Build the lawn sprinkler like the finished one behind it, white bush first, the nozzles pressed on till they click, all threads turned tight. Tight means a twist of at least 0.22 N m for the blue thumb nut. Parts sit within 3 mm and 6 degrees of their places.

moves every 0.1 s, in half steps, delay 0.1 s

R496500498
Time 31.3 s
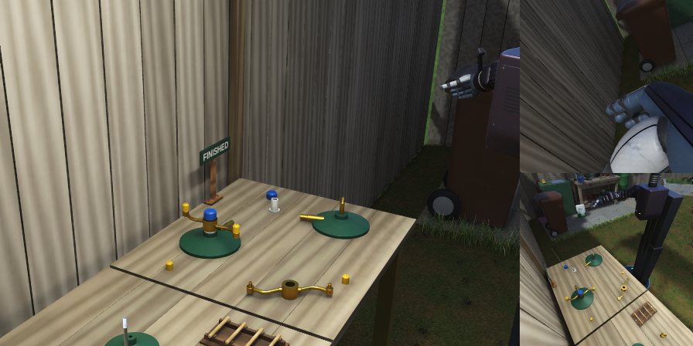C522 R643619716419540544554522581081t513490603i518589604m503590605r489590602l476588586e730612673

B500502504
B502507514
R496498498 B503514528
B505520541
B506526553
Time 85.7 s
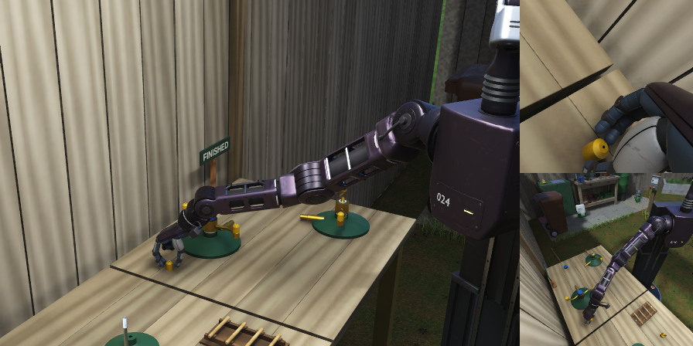C522 R448709600500600500402500519024t513521604i520559605m505557605r492534555l482532550e536648594

Rt500501500i500501501m500499500
Rt501507499i500498500m500496499l500501499
Rt500504500i500496500m500496500l500501500
Ri500495500
Rt499498500i500496500m500501500
Rt500503499i500500499m500499499
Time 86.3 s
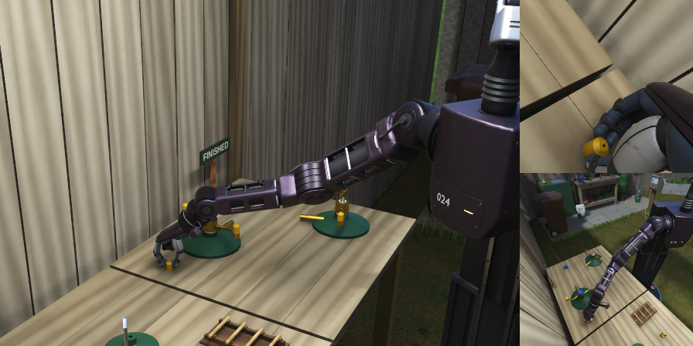C522 R448709600500600500402500519015t513526604i520554605m505553605r492534555l482533550e536648593

Rt501508498i500498499m500496498r500500498l501500498
Rt501509498m500495499
Rt500508498i499497500m500495499r500500497
Rt500509497i499495499m500494498l500500498
Rt500511496i499494498m500493497r500500498
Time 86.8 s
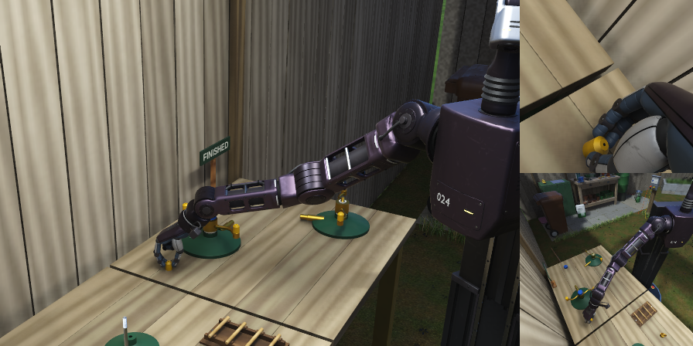C522 R448709600500600500402500519012t513528604i520553605m505552605r492533553l483533548e536648593

Rr500500498l500500498
Rt501512496i499494498m499492497r500500498l500500498
Rr500500498
R503488499r500500498l500501498
R503470499
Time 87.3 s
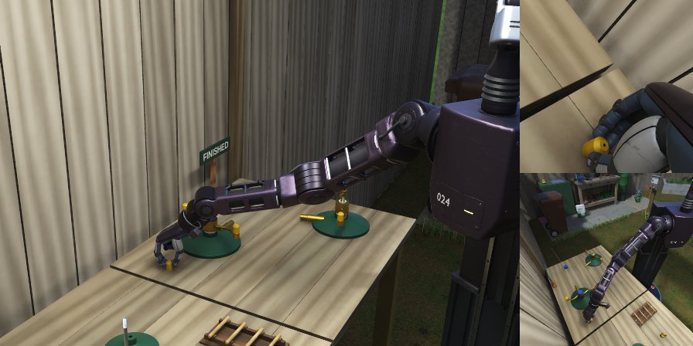C522 R448709600500600500402500520011t513528604i520552605m505551605r492533550l482533545e536648593

R503446499
R501422498t500513496m500494497r499501499l500501499
R501408498
R503398499i499494498m500493497
R503394499t501515495i499493498m500492497r500501499
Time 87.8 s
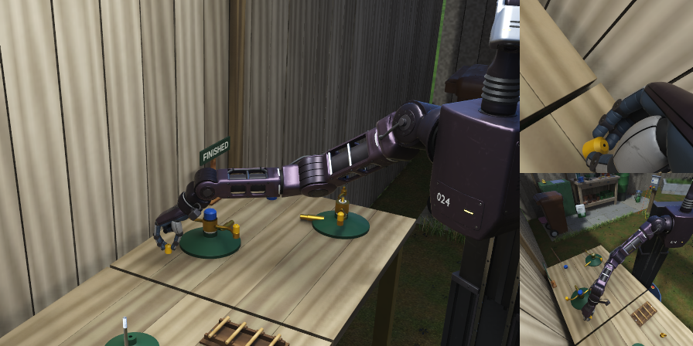C522 R448695600500600501402500519011t513528604i520552605m505551605r492534548l482535543e538645600

R502400496t501517493i499492497m500491496
R501414498r500501499
R501428498t501516494r500501500
R501452498i499492498
R501476498
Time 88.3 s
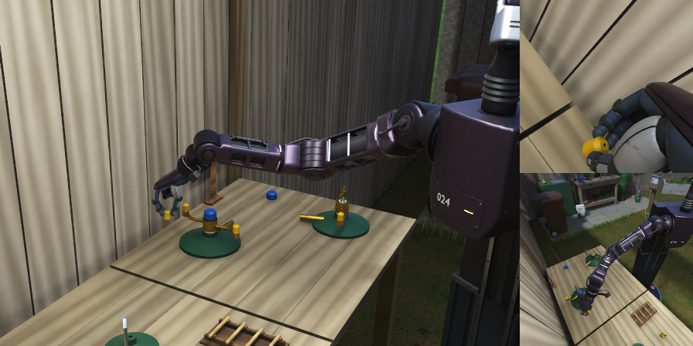C522 R448671600500600501402500519010t513529604i520552604m505551605r492535547l482535543e537638606

hold
Rt500514496i499493498m500492497
Rt500512496i499494498m500493497
Rt500509498i499496499m500494498 B499500499
Rt500507498i499497499m500496498 B493495491
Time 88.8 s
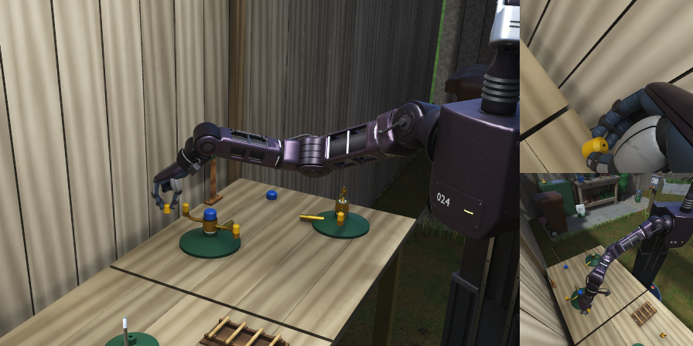C522 R448668600500600500402500519011t513528604i520552605m505551605r492536547l482535543e537637606

Rt500505499i499499500m500497499 B480487478
Rt500504499r500500501l500499501 B468480464
Rt500502499i500499500m500498499r500500502 B462478458
R510496507i500500499l501499502 B466480462
Rt500502499r500499503l501499502 B478487476
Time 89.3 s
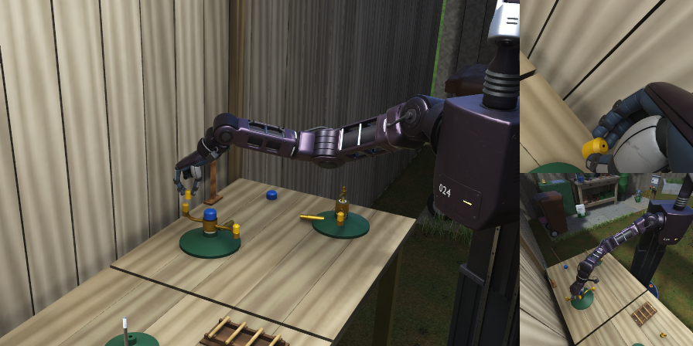C522 R461669628500600500404500528012t512527604i520553605m505552605r492535548l482535544e550637626

Rt500504499i500499499l501499502 B490493488
Rt500509498i500496500m500495499 B489491486
Rt501516495i499493498m500492497r500500499 B479482473
Rt502519493i499491498m499490496l500501499 B469475461
Rt501515495i499493498m499492496r500500498l500500498 B467473460
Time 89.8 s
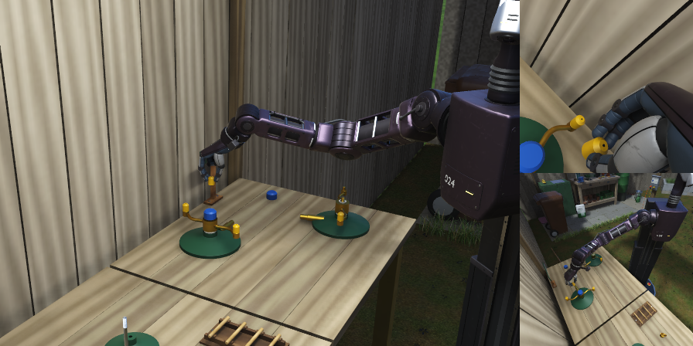C522 R473669649501600502407500536011t512528604i520552605m505551605r492534551l482533546e563637643

Rt501511496i499496498m500494497r500500498l500500498 B473478468
Rt500506498i499498499m500496498l500501498 B486488483
Rt500504499i499499500m500497499r500501499l500501499 B492493489
Rt500505499i499498500 B487486481
Rt501509498i499495499m500495498 B476475467
